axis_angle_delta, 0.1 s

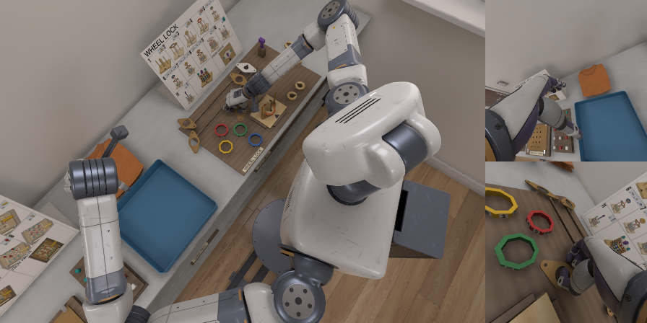R 451 -362 842, 0 0 -100, 95 31 1, 7, tips 18 31 107, 18 62 108, 6 43 74, -10 40 66, -21 39 59. L 586 145 1243, 0 0 -100, -100 0 0, 96, tips 15 12 123, 21 -106 124, 4 -106 125, -13 -107 122, -28 -104 102. Base. Camera 176 182 1880, 15 -30 -94, -94 -35 -3

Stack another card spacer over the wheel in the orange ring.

right position: 0.0 0.0 0.0; gripper: 0.2; thumb: 0.0 0.5 0.0; index: 0.1 -0.5 0.0; middle: 0.0 0.0 0.0; ring: 0.0 0.0 0.0; little: 0.0 0.0 0.0
left position: 0.0 0.0 0.0
